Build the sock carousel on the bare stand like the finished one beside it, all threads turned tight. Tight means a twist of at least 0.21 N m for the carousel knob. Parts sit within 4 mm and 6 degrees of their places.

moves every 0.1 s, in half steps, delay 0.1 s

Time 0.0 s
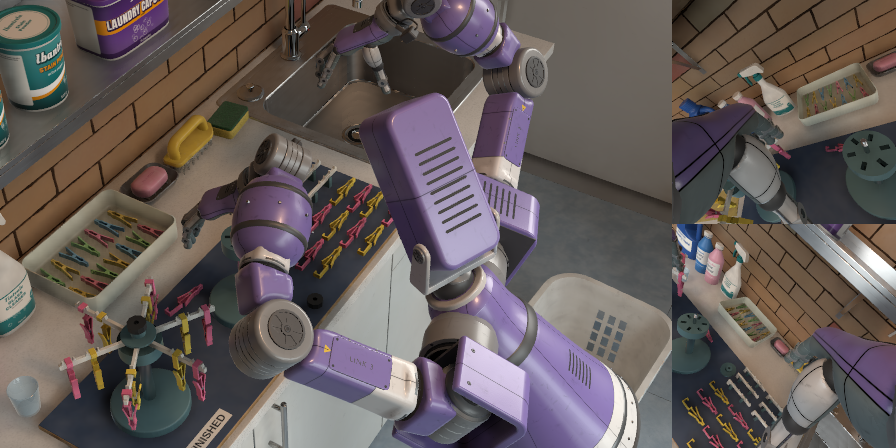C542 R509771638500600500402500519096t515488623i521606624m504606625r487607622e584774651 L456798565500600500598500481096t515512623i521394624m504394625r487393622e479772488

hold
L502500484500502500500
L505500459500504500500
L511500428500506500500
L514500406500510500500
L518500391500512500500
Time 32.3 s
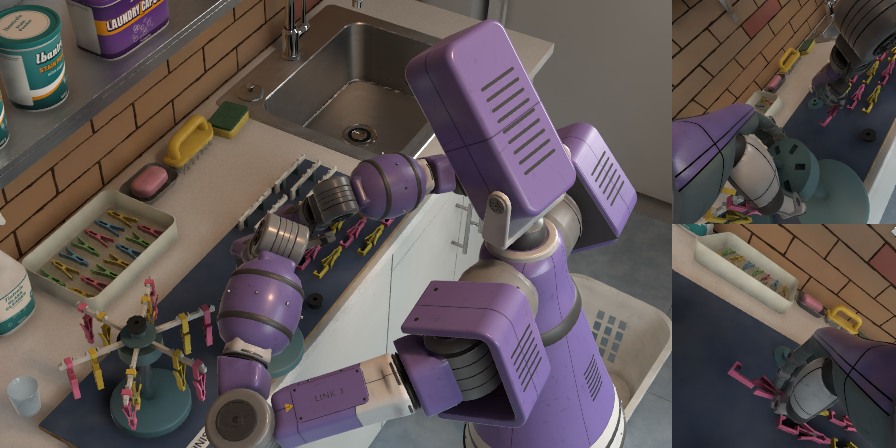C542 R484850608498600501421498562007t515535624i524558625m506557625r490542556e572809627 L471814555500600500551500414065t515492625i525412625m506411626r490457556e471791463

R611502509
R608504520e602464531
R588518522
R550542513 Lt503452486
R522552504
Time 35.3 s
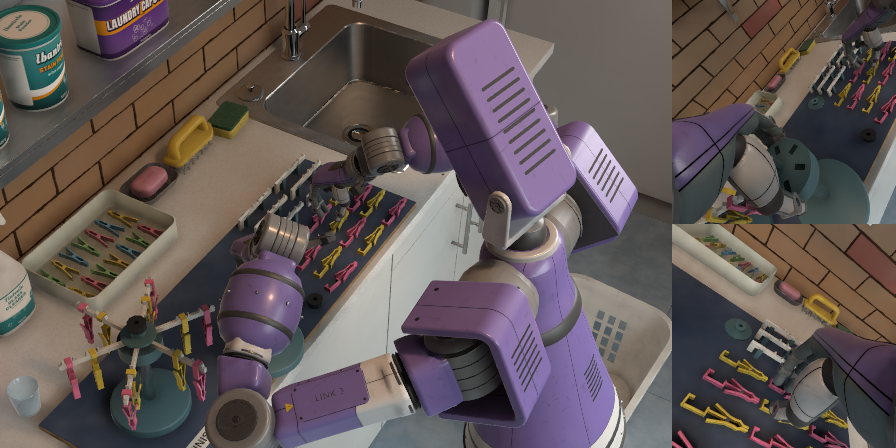C542 R498842634500600500416500554018t515530624i524563625m506563625r490540566e593796636 L471814555500600500551500414065t515492625i525412625m506411626r490457556e471791463

R467468577500490500500
R480494546
R492518518
R500522503
hold
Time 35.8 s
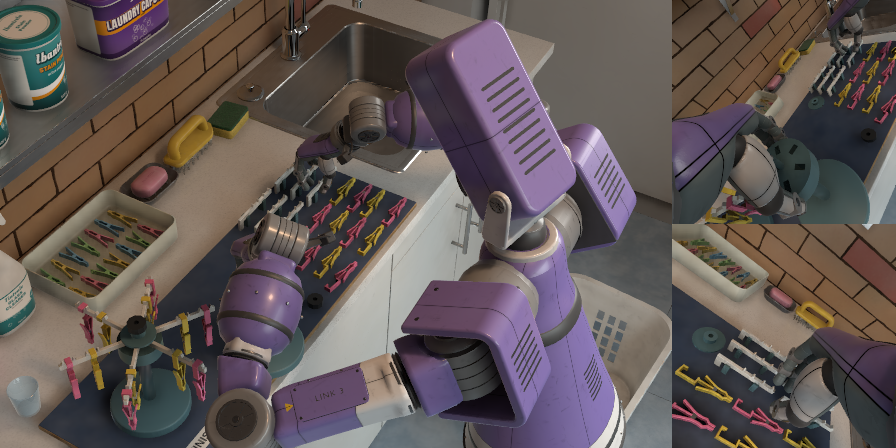C542 R492840647500600500413500550018t515530624i524563625m506563625r490540566e589793637 L471814555500600500551500414065t515492625i525412625m506411626r490457556e471791463

hold
hold
L495490521
L487490542
L480488564
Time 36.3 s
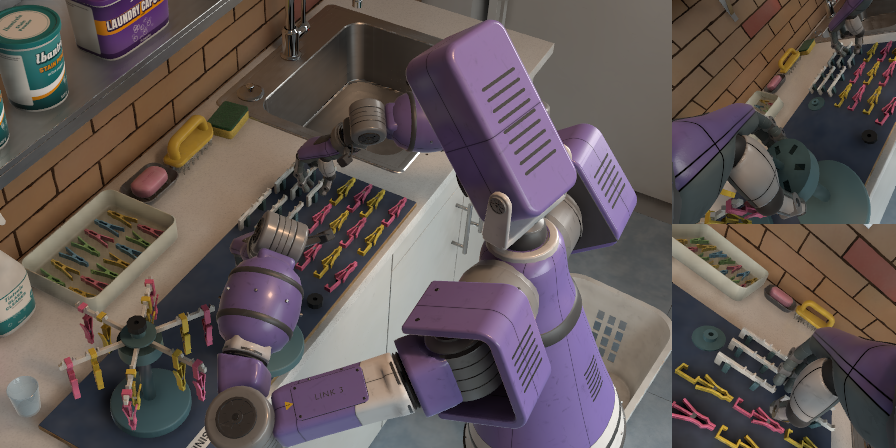C542 R492840646500600500413500550018t515530624i524563625m506563625r490540566e589793637 L470814559501600499551499414065t514492625i525412625m506411626r490457556e470791467

L479488571
R501498499 L479490574
L477490573
L477488573
L479488571
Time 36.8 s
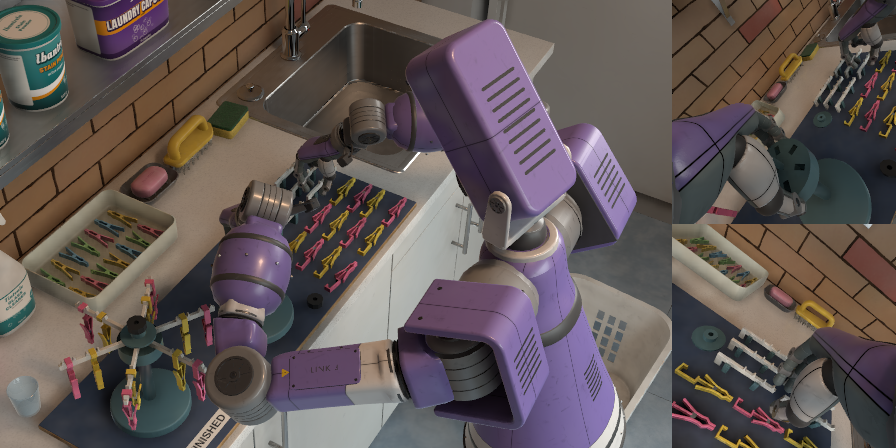C542 R492840646500600500413500550018t515530624i524563625m506563625r490540566e589793637 L463815578501600499551499414065t514492625i525412625m506411626r490457556e470790486

L480494567
L482506560
L489518538e507504529
L496528517e505512506
L500526500e502514493
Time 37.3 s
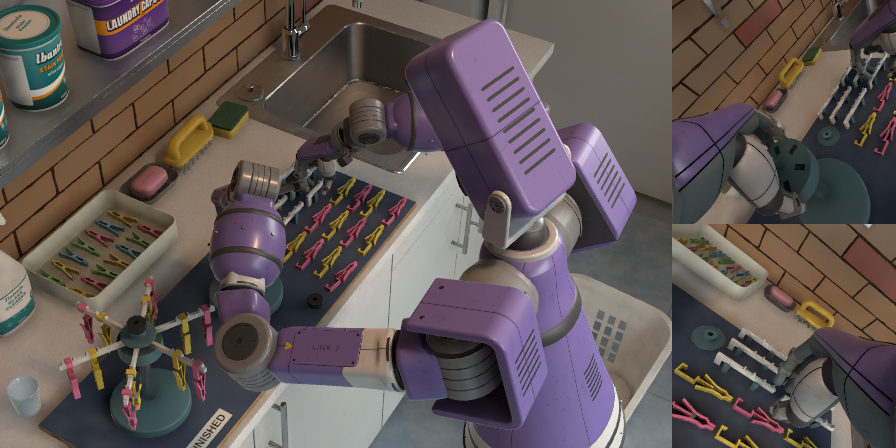C542 R492840647500600500413500550018t515530624i524563625m506563625r490540566e589793637 L459820590501600500551499414065t514492625i525412625m506411626r490457556e472791496

L502516496501498501500e502510493
Le500502494
L500496497
hold
L500496497
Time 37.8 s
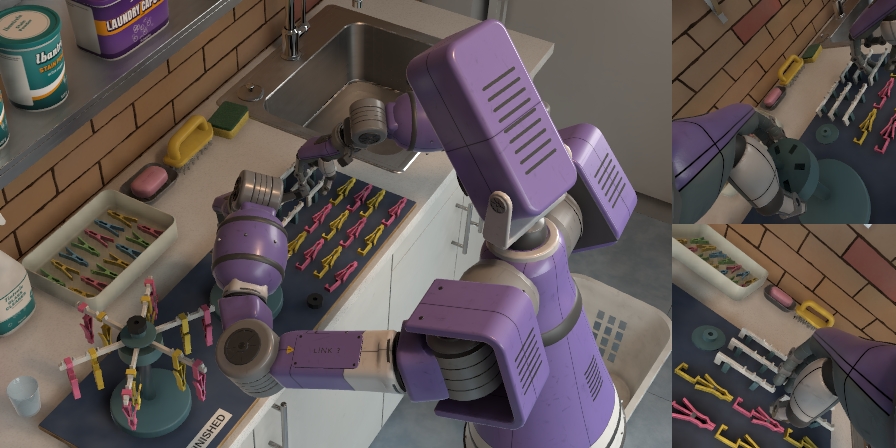C542 R492840647500600500413500550018t515530624i524563625m506563625r490540566e589793637 L460822590500600500552500414065t514492625i525412625m506411626r490457556e472792496

L500504497t503463493i497520499m501519496
Lt501487499i499507500m500507499
Lt500501500i500499500m499500500
Lt499502500m500499500
Lt499503500i500499500m500499500
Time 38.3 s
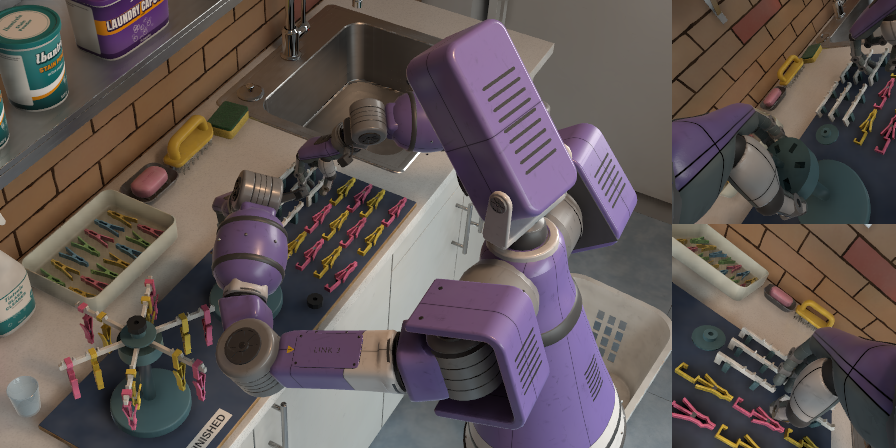C542 R492840647500600500413500550018t515530624i524563625m506563625r490540566e589793637 L459823591500600501552501414070t515493625i525409625m505409626r490457556e472792496

Lt499502500i500499500m500499500
Lt500505499i499496500m500496500r500501502
Lt500511499i499491500m500490500r500501505
Lt501513499i498487498m501484499r500501506
Lt501508500i499492499m501491499r500501505
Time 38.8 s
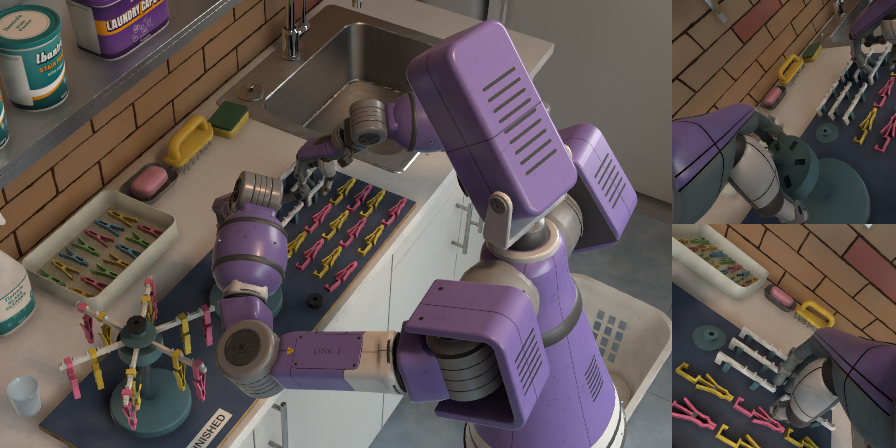C542 R492840646500600500413500550018t515530624i524563625m506563625r490540566e589793637 L459823590500600500552500414091t514504624i524398625m506398626r490458560e472793496

Li499498500m500498499r500501505
Li500503501m500504500r500501504
Lt500499500i500505501m500505500
Li500505501m500505501r500500502
Lt500499500r500500501
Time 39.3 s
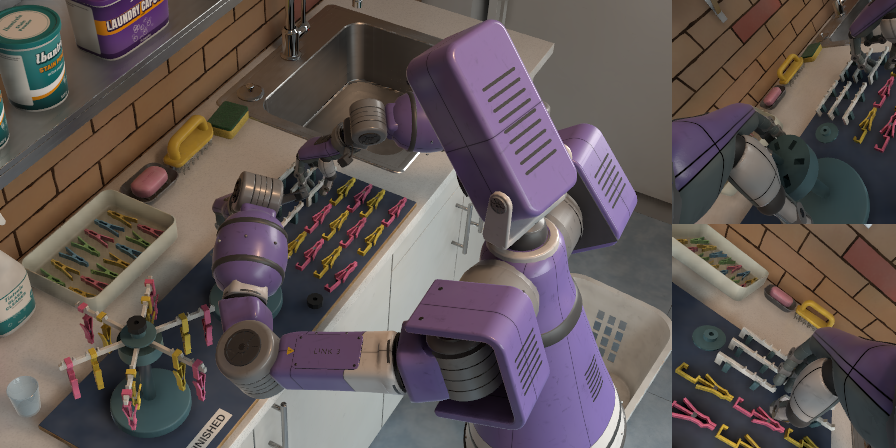C542 R492840646500600500413500550018t515530624i524563625m506563625r490540566e589793637 L460823590500600500552500414092t515506624i524400625m506399625r490460565e472793496

L500498500i500501500m500502500
L500494500
L500478500
L500458500
L500442500
